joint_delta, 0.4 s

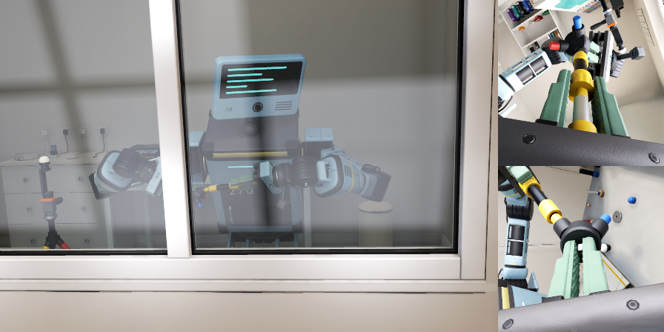R joints 107 54 -57 100 -49 67 -165, 520 -148 296, -2 90 -44, 43 -39 -81, 6. L joints 111 32 -66 86 142 -57 80, 547 -3 320, -17 -96 -21, 73 -26 63, 22. Torso joints 329. Base. Camera 2051 221 643, -98 -12 -17, -11 99 -4

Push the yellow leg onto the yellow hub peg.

R500500500500500500500494 L499492498504494510505478 B500500500
